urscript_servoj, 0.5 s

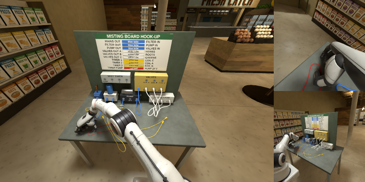R joints -43 65 53 25 69 -103, 487 603 785, -14 -5 -99, -30 95 0, 40, tips 21 24 160, 21 108 162, 9 62 105, -14 57 94, -30 55 84. Torso joints 502. Base. Camera 29 163 1584, 80 3 -59, 4 -100 0
servoj([-0.7554, 1.1401, 0.9297, 0.4310, 1.2073, -1.8000])
rq_move(180)
set_thumb([0.021, 0.024, 0.160])
set_index([0.021, 0.108, 0.162])
set_middle([0.009, 0.062, 0.105])
set_ring([-0.014, 0.057, 0.094])
set_little([-0.030, 0.055, 0.084])
set_torso([0.502])
set_base([0.000, 0.000, 0.0000])

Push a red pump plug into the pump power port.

servoj([-0.7527, 1.1093, 0.9458, 0.4245, 1.2233, -1.7955])
rq_move(193)
set_thumb([0.022, 0.029, 0.160])
set_index([0.022, 0.104, 0.162])
set_middle([0.009, 0.062, 0.104])
